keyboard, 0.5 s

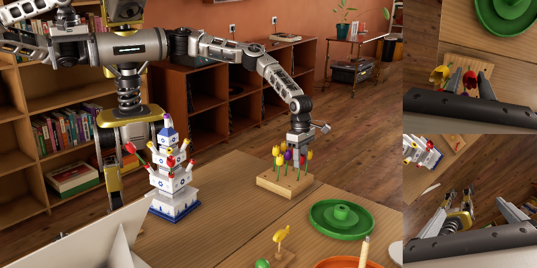R -420 269 1215, 0 100 0, -94 0 -33, 110. L 330 636 1178, 4 99 -11, -71 -5 -71, 34. Base. Camera 1505, -1 40 92, 100 3 0

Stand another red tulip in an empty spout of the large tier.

L> d1 r20 x34
